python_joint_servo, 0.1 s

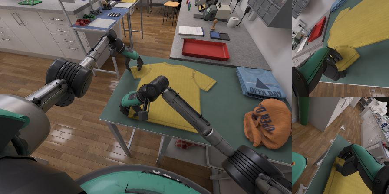R joints 36 6 -58 99 48 -77 -23, 332 155 914, -1 -1 -100, 2 100 -1, 25, tips 16 31 122, 21 69 124, 4 74 124, -12 74 122, -28 75 109. L joints 63 18 -20 30 62 -79 -77, 633 246 915, 0 0 -100, -39 92 0, 41, tips 15 -20 124, 21 -75 125, 4 -76 125, -12 -74 122, -28 -76 109. Torso joints 334. Base. Head 15 50. Camera 93 19 1384, 59 17 -79, 26 -97 -1
right.servo_j([0.626, 0.105, -1.012, 1.725, 0.836, -1.337, -0.409])
right.gripper.move(0.025)
right.move_thumb(0.016, 0.031, 0.122)
right.move_index(0.021, 0.069, 0.124)
right.move_middle(0.004, 0.074, 0.124)
right.move_ring(-0.012, 0.074, 0.122)
right.move_little(-0.028, 0.075, 0.109)
left.servo_j([1.106, 0.310, -0.342, 0.516, 1.076, -1.376, -1.350])
left.gripper.move(0.041)
left.move_thumb(0.015, -0.020, 0.124)
left.move_index(0.021, -0.075, 0.125)
left.move_middle(0.004, -0.076, 0.125)
left.move_ring(-0.012, -0.074, 0.122)
left.move_little(-0.028, -0.076, 0.109)
torso.move(0.334)
base.move(0.000, 0.000, 0.000)
head.move(0.263, 0.872)

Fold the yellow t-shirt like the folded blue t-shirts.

right.servo_j([0.620, 0.113, -1.010, 1.732, 0.839, -1.333, -0.412])
right.gripper.move(0.000)
right.move_thumb(0.018, 0.050, 0.116)
right.move_index(0.021, 0.057, 0.121)
right.move_middle(0.004, 0.065, 0.122)
right.move_ring(-0.012, 0.068, 0.122)
right.move_little(-0.028, 0.069, 0.109)
left.servo_j([1.113, 0.303, -0.346, 0.499, 1.071, -1.371, -1.353])
left.gripper.move(0.035)
left.move_thumb(0.015, -0.023, 0.125)
left.move_index(0.021, -0.071, 0.126)
left.move_middle(0.004, -0.072, 0.126)
left.move_ring(-0.012, -0.070, 0.122)
left.move_little(-0.028, -0.072, 0.109)
